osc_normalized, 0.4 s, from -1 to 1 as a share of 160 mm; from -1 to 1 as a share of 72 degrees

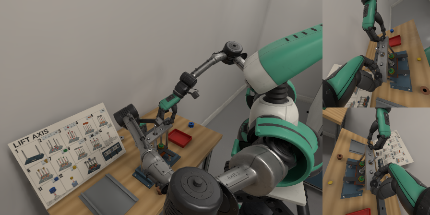R 460 12 984, -1 -1 -100, 67 75 -1, 20, tips 15 29 124, 24 64 125, 6 65 125, -10 42 57, -22 42 51. L 499 194 984, 1 1 -100, -33 95 0, 19, tips 17 -31 124, 24 -65 125, 6 -65 125, -10 -41 57, -21 -40 52. Base. Camera 160 678 1498, 39 -77 -51, -89 -46 1

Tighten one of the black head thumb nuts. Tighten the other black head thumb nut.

[-0.002, 0.005, -0.004, 0.004, -0.002, -0.576, 0.91, 0.000, 0.000, 0.000, 0.000, 0.000, 0.000, 0.000, 0.000, 0.000, 0.001, 0.006, -0.006, 0.000, 0.000, 0.000, -0.002, 0.006, -0.001, -0.003, -0.002, -0.492, 0.92, -0.003, -0.007, -0.001, 0.000, 0.000, 0.000, 0.000, 0.000, 0.000, -0.006, -0.004, -0.002, -0.004, -0.011, -0.012, 0.000, 0.000, 0.000]
